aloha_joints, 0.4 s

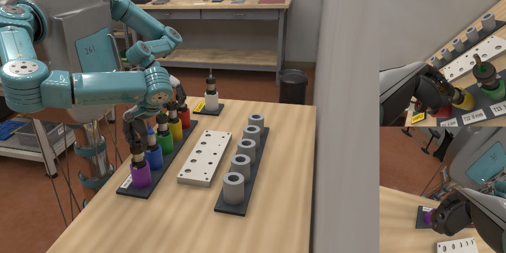R joints 72 50 -82 89 112 -95 -111, 372 -263 206, 0 0 -100, -85 53 0, 33, tips 15 23 124, 25 70 125, 5 71 125. L joints 45 32 -85 132 9 -109 98, 323 105 155, 0 0 -100, -97 -23 0, 33, tips 15 -23 124, 24 -70 125, 5 -71 124. Torso joints 476. Base. Camera 805 -1008 702, -31 83 -47, 95 32 -6
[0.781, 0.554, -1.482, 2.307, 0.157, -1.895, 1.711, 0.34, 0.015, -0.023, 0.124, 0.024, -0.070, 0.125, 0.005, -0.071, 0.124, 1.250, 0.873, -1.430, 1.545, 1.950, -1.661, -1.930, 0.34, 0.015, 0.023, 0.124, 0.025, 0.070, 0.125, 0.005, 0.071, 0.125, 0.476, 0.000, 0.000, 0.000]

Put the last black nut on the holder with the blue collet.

[0.780, 0.556, -1.483, 2.304, 0.155, -1.889, 1.711, 0.19, 0.017, -0.053, 0.114, 0.022, -0.055, 0.121, 0.005, -0.057, 0.119, 1.425, 0.594, -1.590, 1.651, 1.957, -1.822, -2.132, 0.19, 0.018, 0.053, 0.114, 0.022, 0.054, 0.121, 0.005, 0.055, 0.119, 0.477, 0.000, 0.000, 0.000]
